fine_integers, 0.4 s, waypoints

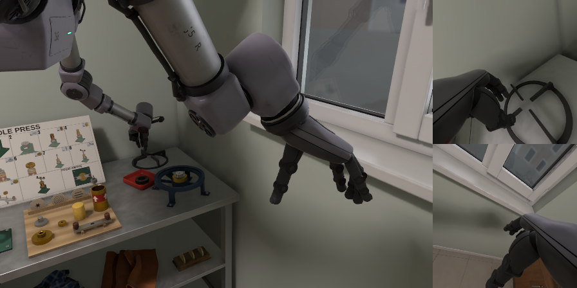R 487 -386 411, 0 0 -100, 100 0 0, 96, tips 15 -12 123, 26 105 124, 5 106 125, -16 106 122, -40 102 103. L 200 692 88, 0 0 -100, 36 -93 0, 36, tips 15 -21 125, 23 -72 125, 5 -73 125, -11 -40 66, -27 -38 59. Base. Camera 253 -793 674, 19 91 -37, 98 -21 -1
48696,-38589,41145,22210,22216,-3,9600,1500,-1205,12306,2592,10543,12444,500,10634,12532,-1610,10619,12174,-3972,10202,10318,20001,69198,8831,30888,5703,-45,3610,1523,-2133,12458,2274,-7201,12501,500,-7284,12516,-1127,-3974,6603,-2709,-3781,5906,0,0,0

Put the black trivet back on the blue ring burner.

48670,-38617,41160,22213,22216,0,9600,1499,-1201,12307,2591,10539,12445,500,10631,12533,-1610,10615,12175,-3972,10200,10320,20119,69300,6311,30625,6988,-40,2515,1528,-2726,12459,2274,-6802,12501,500,-6628,12518,-1140,-3972,6612,-2713,-3779,5914,8,-7,-3
